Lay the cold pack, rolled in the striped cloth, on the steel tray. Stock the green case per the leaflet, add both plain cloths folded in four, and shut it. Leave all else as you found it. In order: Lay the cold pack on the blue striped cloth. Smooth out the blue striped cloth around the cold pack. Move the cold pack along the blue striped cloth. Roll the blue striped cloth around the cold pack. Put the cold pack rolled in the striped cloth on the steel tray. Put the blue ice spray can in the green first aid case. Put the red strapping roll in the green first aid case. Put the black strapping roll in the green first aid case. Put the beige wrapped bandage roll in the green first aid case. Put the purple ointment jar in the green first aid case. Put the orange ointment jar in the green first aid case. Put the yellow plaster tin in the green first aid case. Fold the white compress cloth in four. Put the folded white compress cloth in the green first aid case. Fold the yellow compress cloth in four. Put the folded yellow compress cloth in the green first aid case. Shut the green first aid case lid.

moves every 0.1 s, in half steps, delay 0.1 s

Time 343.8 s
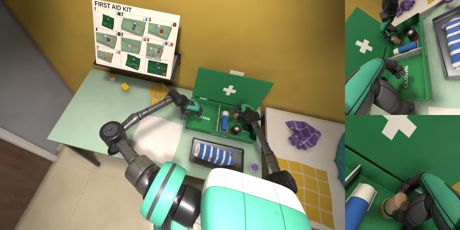C560 R622738390504599512531488594033t515522625i523570625m506569625r490543556l478542551e624687277 L539717373500600500402500480061t515491625i524415625m507416626r490460566l478461559e447669321

R500506500
R500506500
R500506500
R499508498
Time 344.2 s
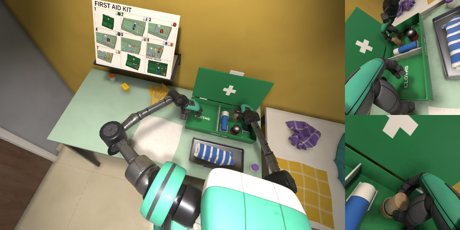C560 R622739390504599512531488594033t515522625i523570625m506569625r490543556l478542551e624687277 L539717373500600500402500480061t515491625i524415625m507416626r490460566l478461559e447669321

R499510498
R500510500
R500506500
R500506500
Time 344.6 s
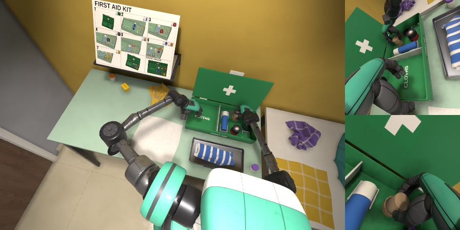C560 R621741390504599512531488594033t515522625i523570625m506569625r490543556l478542551e623688277 L539717373500600500402500480061t515491625i524415625m507416626r490460566l478461559e447669321

R500508500
R500506500
R500500500
hold
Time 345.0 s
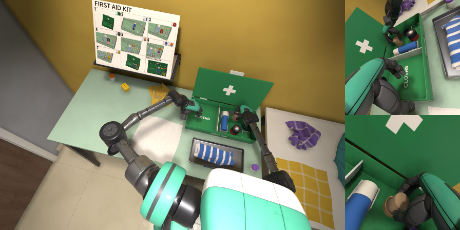C560 R621742390504599512531488594033t515522624i523570625m506569625r490543556l478542551e623688277 L539717373500600500402500480061t515491625i524415625m507416626r490460566l478461559e447669321

hold
hold
hold
hold
R499500498t502518496i499491498
